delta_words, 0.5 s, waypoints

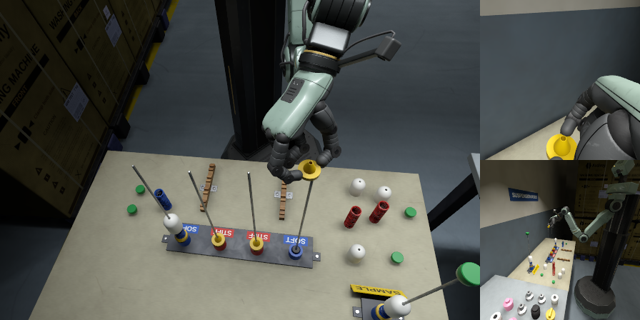R 83 447 268, 24 87 -43, -88 1 -47, 18, tips 22 31 129, 23 81 131, 8 54 75, -13 52 67. Base. Camera 888, -7 83 56, 100 8 0

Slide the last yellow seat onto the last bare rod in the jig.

R right 6 down 33 near 10 tipleft 1 close 16t500511495i502489495m500500500r500500500 B500500500
